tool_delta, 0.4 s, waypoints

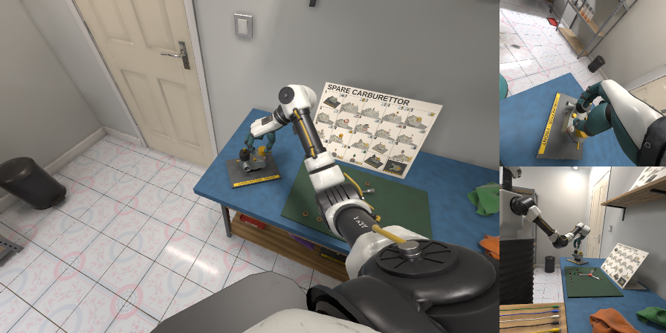R 37 524 525, -5 100 0, -100 -5 -1, 30, tips 15 24 125, 23 69 126, 6 69 125, -10 40 66, -21 40 59. Base. Head -26 49. Camera 694, 0 76 65, 100 0 0

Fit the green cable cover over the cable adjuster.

R500500500500500500501t500500500i500500500m500500500r500500500l500500499 B511510425 E501500
